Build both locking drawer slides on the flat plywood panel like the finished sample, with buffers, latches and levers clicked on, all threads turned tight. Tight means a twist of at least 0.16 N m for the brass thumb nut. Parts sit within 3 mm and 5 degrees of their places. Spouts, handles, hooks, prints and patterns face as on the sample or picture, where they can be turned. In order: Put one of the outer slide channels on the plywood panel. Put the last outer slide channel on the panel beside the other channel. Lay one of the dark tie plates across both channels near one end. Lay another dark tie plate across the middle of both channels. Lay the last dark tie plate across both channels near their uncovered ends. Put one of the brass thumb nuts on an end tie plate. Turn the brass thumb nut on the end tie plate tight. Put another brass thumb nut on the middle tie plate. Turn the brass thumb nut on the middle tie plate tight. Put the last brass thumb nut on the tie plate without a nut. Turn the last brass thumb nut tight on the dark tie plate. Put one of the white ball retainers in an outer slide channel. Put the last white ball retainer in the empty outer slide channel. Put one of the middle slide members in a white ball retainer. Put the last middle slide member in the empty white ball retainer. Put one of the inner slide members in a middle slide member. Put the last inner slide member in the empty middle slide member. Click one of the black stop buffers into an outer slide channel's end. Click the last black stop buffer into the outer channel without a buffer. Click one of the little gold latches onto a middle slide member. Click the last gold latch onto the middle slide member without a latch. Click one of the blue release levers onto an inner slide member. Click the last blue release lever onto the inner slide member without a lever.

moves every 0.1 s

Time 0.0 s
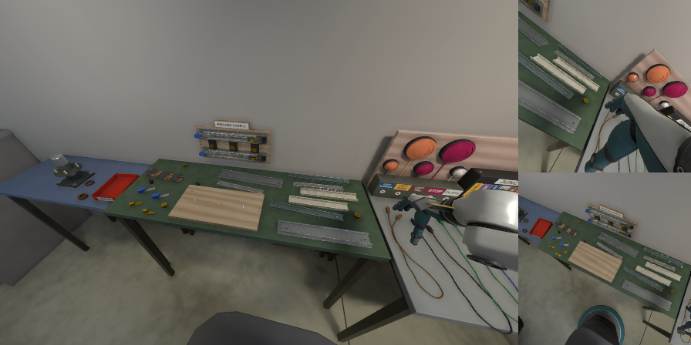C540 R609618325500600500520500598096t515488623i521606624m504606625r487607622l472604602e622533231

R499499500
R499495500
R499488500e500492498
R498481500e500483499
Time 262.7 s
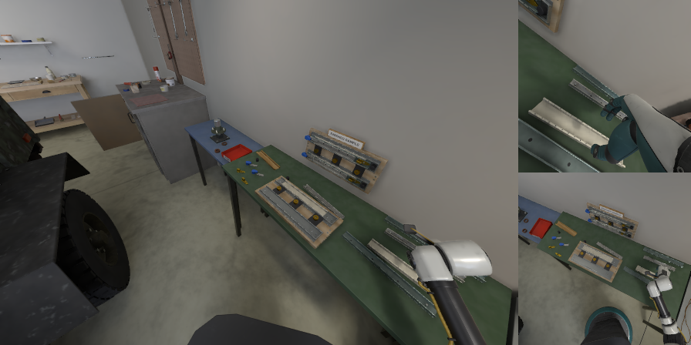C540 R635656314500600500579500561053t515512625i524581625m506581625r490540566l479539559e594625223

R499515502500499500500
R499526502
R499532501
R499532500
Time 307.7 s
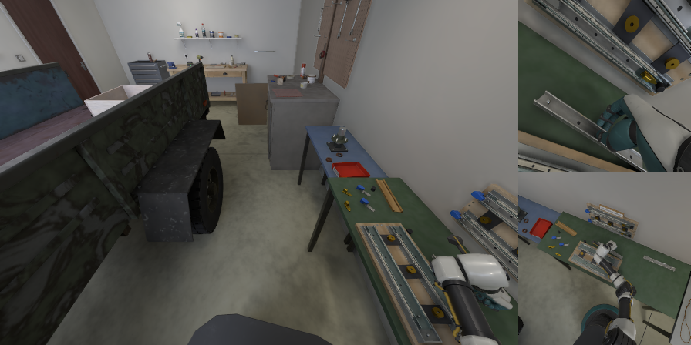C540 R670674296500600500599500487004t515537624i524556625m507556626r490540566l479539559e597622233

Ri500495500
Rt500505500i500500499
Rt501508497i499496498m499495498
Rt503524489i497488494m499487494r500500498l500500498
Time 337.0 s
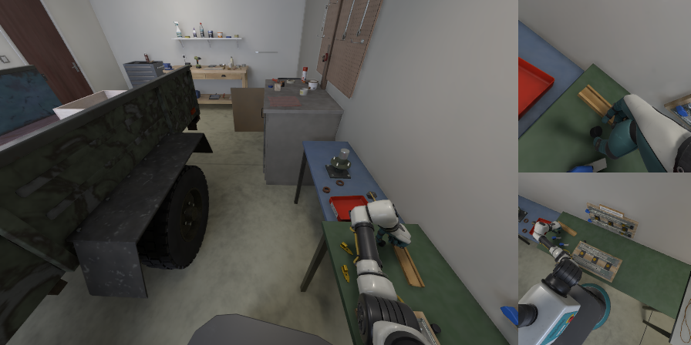C540 R626670340500600500600500496017t515524625i515569625m506543574r490540566l479539560e565626268

R499509499
hold
R499500499
hold
hold
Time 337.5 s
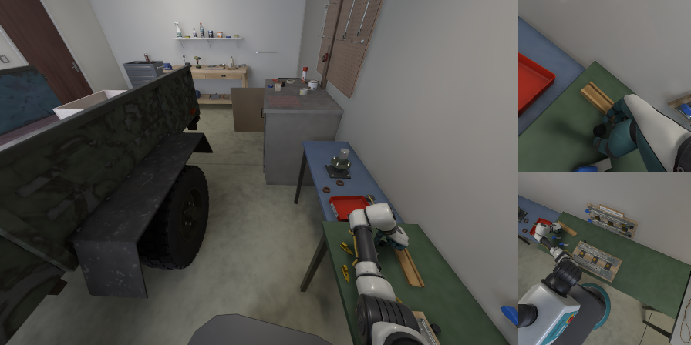C540 R626673340500600500600500496017t515524625i515569625m506543574r490540566l479539560e565626268

Rt500506500i500496500
hold
Rt500506500
Rt500505500i500496500
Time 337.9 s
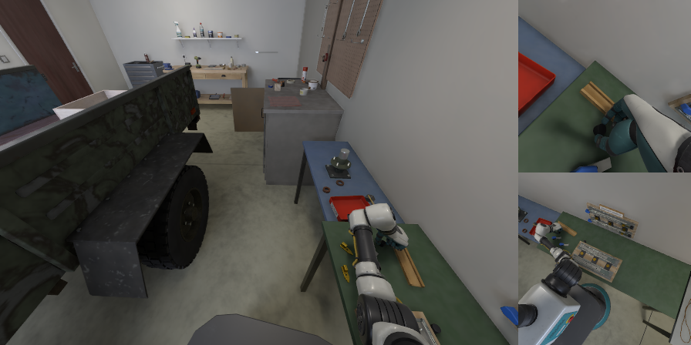C540 R626673340500600500600500496010t515530625i515566625m506543574r490540566l479539560e565626268

Rt500505500i500496500
Rt500505500i500496500
Rt500505498i501495499l500500499
Rt502517493i503483494m500500497r500500497l500500498
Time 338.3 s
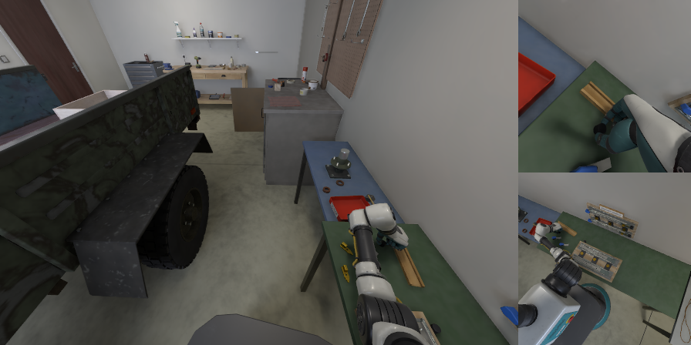C540 R626673340500600500600500496006t515533625i515564626m506543574r490540566l479539560e565626268

Rt503528487i505472487l501500497
Rt504532485i506469485m500500497
Rt503531486m500500497r500500497l501501497
Rm500500497
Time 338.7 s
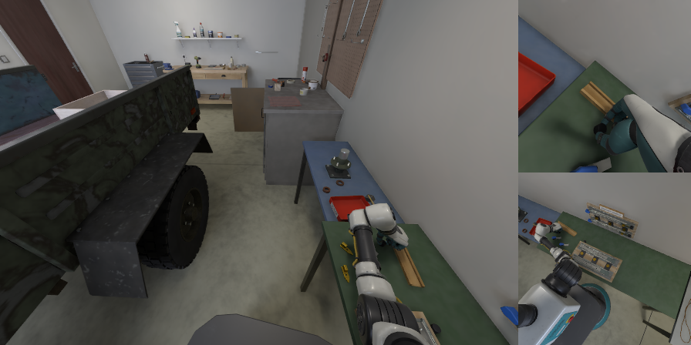C540 R626673340500600500600500496004t515534624i515562625m506543571r490540563l479539557e565626268

R499494500m500500497r500500497l501500498
R499486500t504531486m500500497r500500497l500500498
R499474499
R499463498m500500497r500500497l500500498
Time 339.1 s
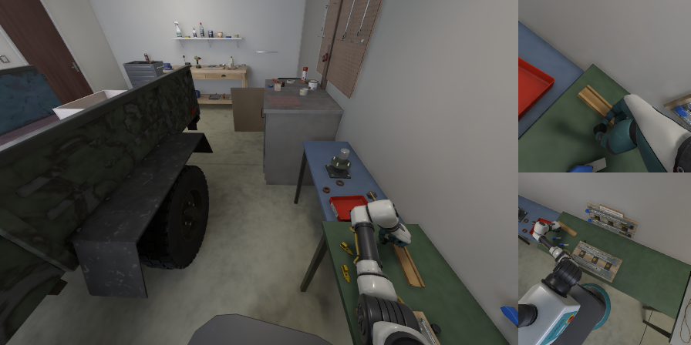C540 R626667340500600500600500496004t515534624i515562625m506544567r491540559l479540554e566626268

R495461491500497500500
R490468479500492500500m500500497r499501498l500501498
R484480464500486500500
R480490453500482500500
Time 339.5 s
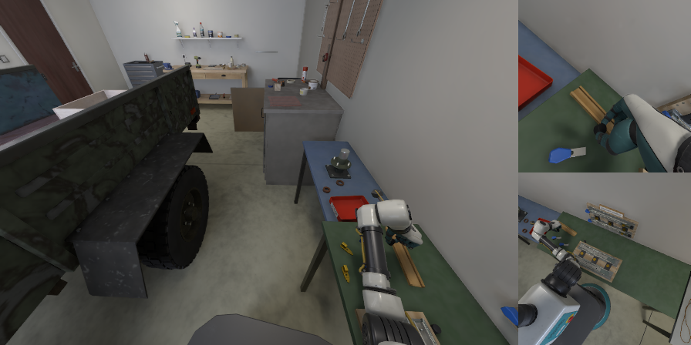C540 R623657333500600500600500505004t515534624i515562625m506544564r490541557l479541552e566630260

R477496447500480500500m500501499r500501499l500501499
R476498445500478500500
R477498448500479500500
R479499453499481500500r500501499
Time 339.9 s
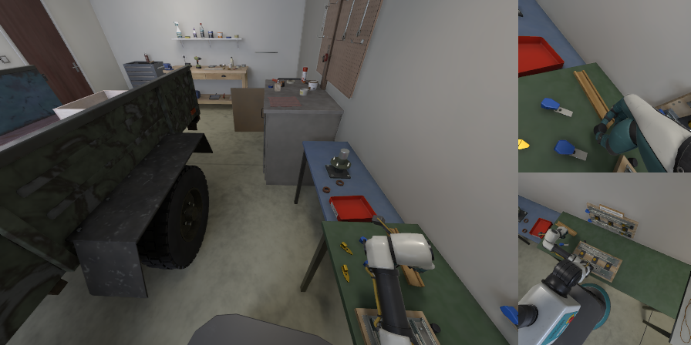C540 R614656313500600501594500533004t515534624i515562625m507545563r490542556l478541551e568638233

R483499462500485500500
R488498475500490500500
R492498487500494500500
R496499496
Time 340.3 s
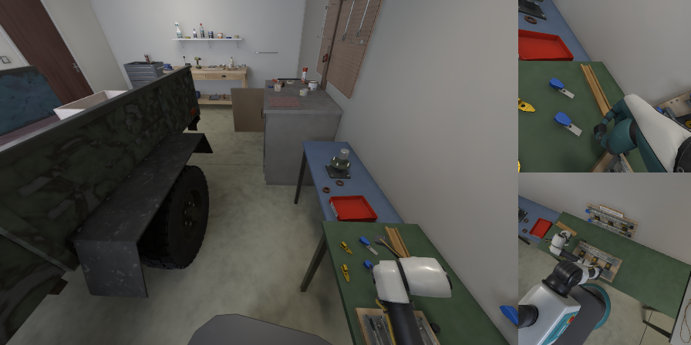C540 R609656301501600501588499548004t515534624i515562625m507545563r490542556l478542551e571637217

hold
hold
hold
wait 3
R499499502
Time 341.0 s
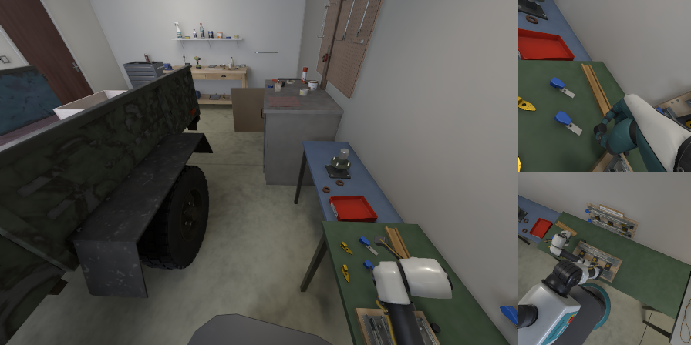C540 R609656301500600500588499548004t515534624i515562625m507545563r490542556l478542551e571637216

hold
hold
hold
B499500499
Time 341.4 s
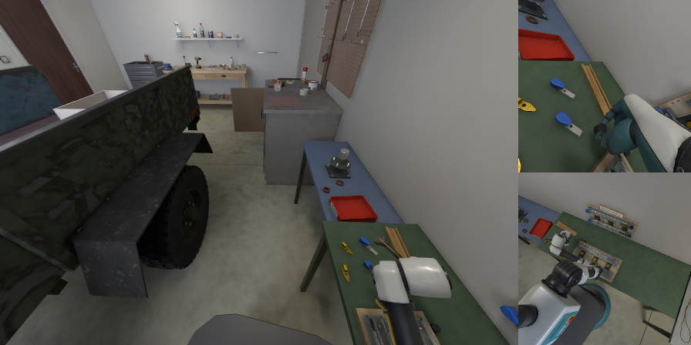C540 R609656301500600500588499548004t515534624i515562625m507545563r490542556l478542551e571637216

B496500493
B489500480
B480500465
R498497496 B471500453
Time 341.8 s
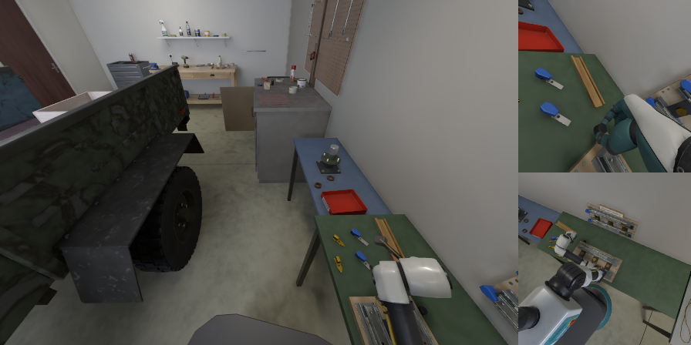C540 R609657300500600500588500548004t515534624i515562625m507545563r490542556l478542551e571637214

B465500442
B461501433
B457501427
B456502426
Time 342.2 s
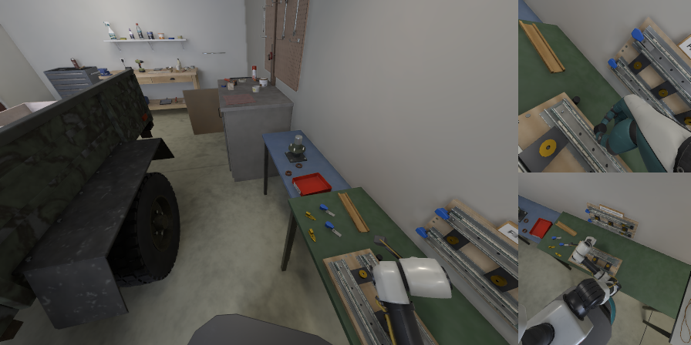C540 R609656301500600500588500548004t515534624i515562625m507545563r490542556l478542551e571637220

B456502425
B460502430
B463501437
B469500447
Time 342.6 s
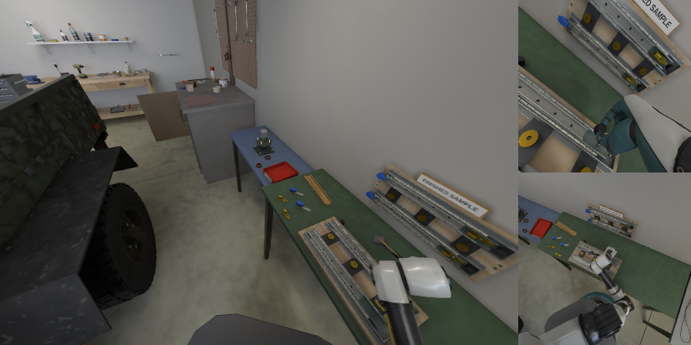C540 R609656302500600501588499548004t515534624i515562625m507545563r490542556l478542551e571637221

B475500458
B484500471
B492500485
hold
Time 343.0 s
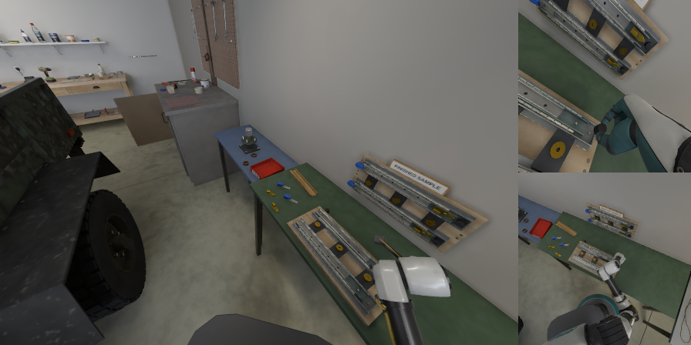C540 R609656302500600501588499548004t515534624i515562625m507545563r490542556l478542551e571637218

Rt505531486r500501500
hold
hold
hold
